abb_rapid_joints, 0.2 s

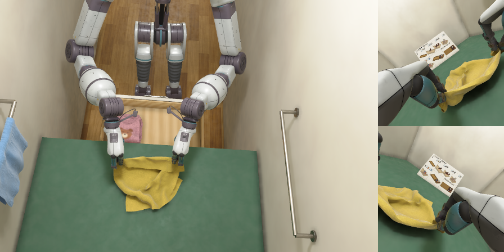R joints 16 25 -19 112 5 -62 28, 670 -199 903, 29 1 -96, 96 1 29, 0, tips 16 45 153, 30 58 153, 6 66 156. L joints 22 21 -31 110 5 -62 27, 665 58 903, 28 -6 -96, -93 21 -29, 0, tips 22 -47 153, 32 -64 156, 5 -60 154. Torso joints 570. Base. Camera 1246 -87 2385, -45 13 -88, 6 99 11
T_ROB_R: MoveAbsJ [16.2,24.7,-18.7,111.7,4.6,-62.1,28.0], vmax, fine, tool0;
T_ROB_R: g_MoveTo 0.0;
T_ROB_R: Set_thumb [16.1,45.5,153.4];
T_ROB_R: Set_index [29.9,58.4,153.5];
T_ROB_R: Set_middle [5.7,65.8,155.7];
T_ROB_L: MoveAbsJ [22.2,20.8,-31.0,109.9,4.9,-62.1,26.6], vmax, fine, tool0;
T_ROB_L: g_MoveTo 0.0;
T_ROB_L: Set_thumb [22.3,-47.5,153.3];
T_ROB_L: Set_index [31.6,-64.3,155.5];
T_ROB_L: Set_middle [5.0,-59.8,153.7];
Set_torso [569.6];
Set_base [0.0,0.0,0.0];

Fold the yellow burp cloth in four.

T_ROB_R: MoveAbsJ [14.7,24.6,-18.8,112.2,4.0,-62.3,28.5], vmax, fine, tool0;
T_ROB_R: Set_thumb [24.2,75.2,142.1];
T_ROB_R: Set_index [28.1,44.3,147.0];
T_ROB_R: Set_middle [6.6,54.5,149.9];
T_ROB_L: MoveAbsJ [21.1,21.5,-31.5,110.4,4.6,-62.1,27.4], vmax, fine, tool0;
T_ROB_L: g_MoveTo 0.5;
T_ROB_L: Set_thumb [24.0,-74.0,143.0];
T_ROB_L: Set_index [28.7,-43.8,146.1];
T_ROB_L: Set_middle [6.3,-52.7,149.9];
